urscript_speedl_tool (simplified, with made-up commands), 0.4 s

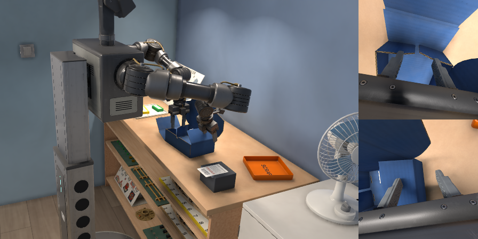R 196 712 1626, 24 87 44, 61 21 -76, 69. L 37 748 1828, 1 100 0, 84 -1 54, 59. Base. Camera 1629, 2 36 93, 100 -6 0

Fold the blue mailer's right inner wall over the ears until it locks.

right: speedl(in_tool([-0.026, -0.064, 0.043, -0.44, -0.04, -0.01]), a=5)
right: rq_move(94)
left: speedl(in_tool([0.000, 0.000, 0.000, 0.00, 0.00, 0.00]), a=5)
left: rq_move(117)
set_base([0.000, 0.000, 0.000])
